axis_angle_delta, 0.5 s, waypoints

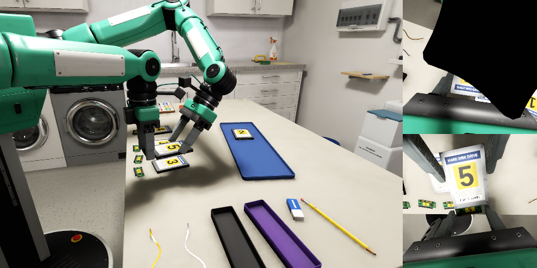R 467 231 898, 0 -3 -100, 90 -44 1, 63. L 511 304 900, -27 -56 -78, -90 44 -1, 69. Camera 908 -124 1163, -55 74 -38, 80 60 0

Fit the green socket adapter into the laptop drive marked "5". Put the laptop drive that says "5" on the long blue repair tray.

right position: -1.4 -2.8 1.7; rotation: 0.85 -0.39 -0.36 0.1
left position: 0.9 3.5 -0.5; rotation: 0.00 0.01 1.00 8.1; gripper: 5.9
